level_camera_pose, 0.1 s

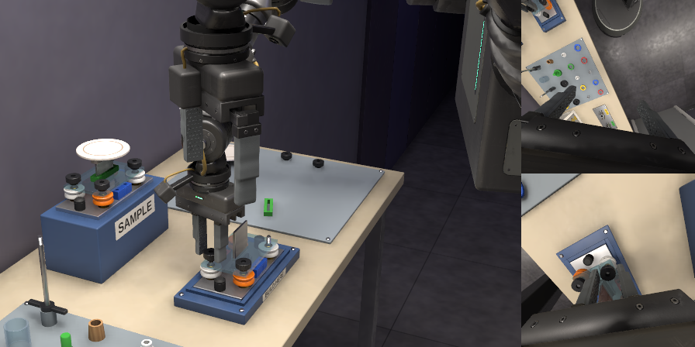R -75 654 1153, 0 100 0, -78 0 62, 32. L -40 328 748, 0 100 1, 49 0 -87, 110. Camera 728, 1 41 91, 100 -1 0
R481663538500600500422500562032 L490582437500600501549500413110

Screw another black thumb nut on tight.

R481664538500600500401500511032 L490582437500600500549500413110
